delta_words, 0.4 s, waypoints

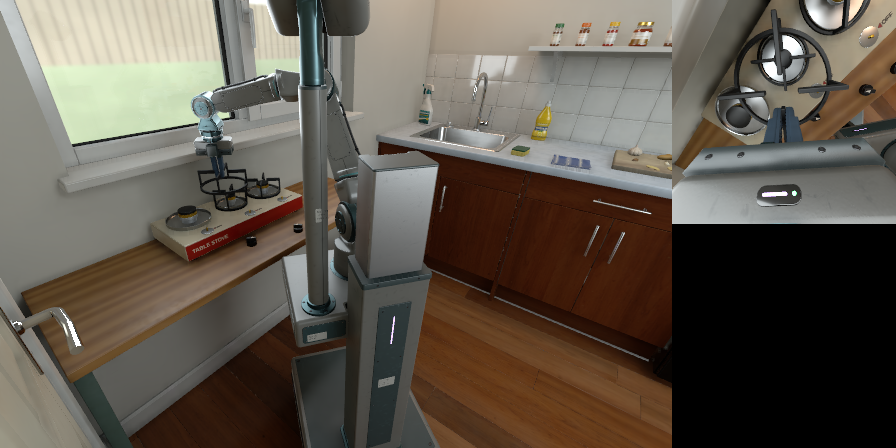R -394 381 1048, -1 100 9, 99 0 10, 6. Base. Camera 605, 0 48 88, 100 0 0

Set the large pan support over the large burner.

R left 84 down 14 near 69 tipaway 0 close 5 B500500500
